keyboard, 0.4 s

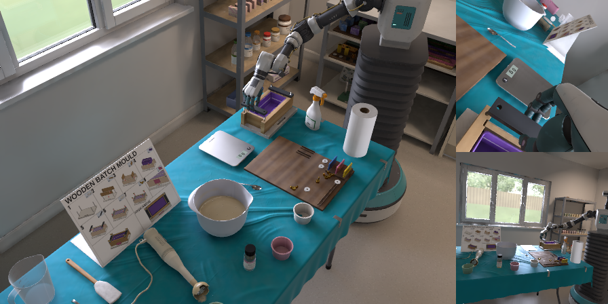R 124 1294 1754, -1 100 -2, -59 -3 -81, 23, tips 16 27 124, 23 65 125, 6 65 125, -10 43 56, -22 42 51. Base. Camera 1434, 0 67 74, 100 0 0

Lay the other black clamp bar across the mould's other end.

> d1 f4 s4 x14
